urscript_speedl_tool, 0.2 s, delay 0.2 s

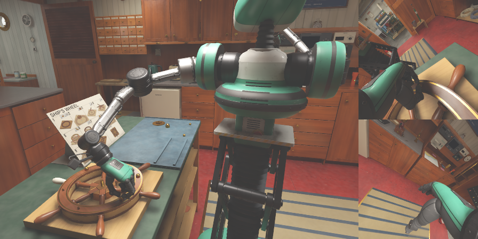R 551 88 1369, 0 100 0, 42 0 91, 96, tips 15 -12 123, 21 106 124, 4 106 125, -13 107 122, -28 104 102. L -196 481 577, 0 100 -1, -97 0 23, 0, tips 17 -34 105, 19 -54 106, 7 -44 74, -10 -40 66, -21 -39 59. Base. Camera 558, -1 34 94, 100 2 0

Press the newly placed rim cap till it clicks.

speedl(in_tool([0.000, 0.000, 0.000, 0.00, 0.00, 0.00]), a=5) # right
rq_move(0) # right
set_thumb([0.000, 0.000, 0.000]) # right
set_index([0.000, 0.000, 0.000]) # right
set_middle([0.000, 0.000, 0.000]) # right
set_ring([0.000, 0.000, 0.000]) # right
set_little([0.000, 0.000, 0.000]) # right
speedl(in_tool([-0.001, 0.001, -0.007, 0.00, 0.00, 0.00]), a=5) # left
rq_move(255) # left
set_thumb([0.002, -0.011, -0.006]) # left
set_index([0.003, 0.009, -0.008]) # left
set_middle([-0.002, 0.000, -0.007]) # left
set_ring([0.000, 0.000, -0.006]) # left
set_little([0.000, 0.000, 0.000]) # left
set_base([0.000, 0.000, 0.00])
